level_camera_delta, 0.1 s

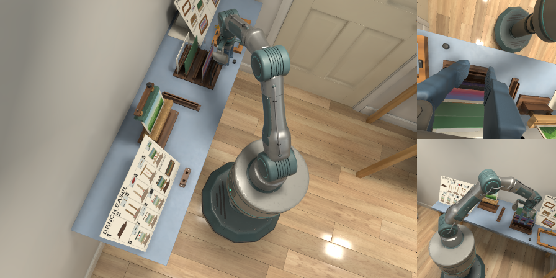R 203 1350 874, 9 98 -19, -39 -14 -91, 35. Base. Camera 1525, 8 94 33, 100 -9 0

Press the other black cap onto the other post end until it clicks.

R536528532502502502500
